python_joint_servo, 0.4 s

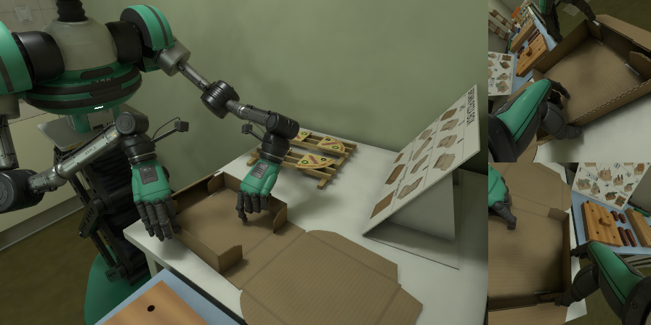R joints 29 17 -41 117 3 -106 71, 444 -65 857, -8 15 -99, 88 -45 -14, 95, tips 13 -9 123, 20 97 127, 4 106 125, -13 107 121, -28 104 102. L joints 51 18 -33 65 66 -86 -69, 557 112 819, 0 7 -100, 0 100 7, 44, tips 13 -5 123, 15 -86 124, 6 -44 74, -10 -40 66, -21 -39 59. Torso joints 259. Base. Camera 968 -350 1317, -60 62 -50, 74 67 -4
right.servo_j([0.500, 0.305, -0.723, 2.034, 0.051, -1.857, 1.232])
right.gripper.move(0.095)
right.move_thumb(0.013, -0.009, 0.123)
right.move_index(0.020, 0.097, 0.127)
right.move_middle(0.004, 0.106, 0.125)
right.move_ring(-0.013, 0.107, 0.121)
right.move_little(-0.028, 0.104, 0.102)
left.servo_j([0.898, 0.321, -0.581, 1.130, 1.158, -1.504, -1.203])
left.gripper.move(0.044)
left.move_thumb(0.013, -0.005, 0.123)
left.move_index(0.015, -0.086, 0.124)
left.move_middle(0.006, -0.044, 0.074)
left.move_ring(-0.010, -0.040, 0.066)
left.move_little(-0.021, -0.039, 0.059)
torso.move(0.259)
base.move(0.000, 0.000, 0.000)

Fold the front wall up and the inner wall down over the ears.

right.servo_j([0.596, 0.232, -0.719, 1.858, 0.044, -1.866, 1.260])
right.move_thumb(0.018, -0.008, 0.123)
right.move_index(0.021, 0.099, 0.126)
right.move_ring(-0.013, 0.106, 0.121)
left.servo_j([0.903, 0.313, -0.607, 1.105, 1.127, -1.499, -1.199])
left.gripper.move(0.030)
left.move_thumb(0.015, -0.016, 0.122)
left.move_index(0.016, -0.077, 0.125)
left.move_ring(-0.010, -0.040, 0.065)
torso.move(0.258)
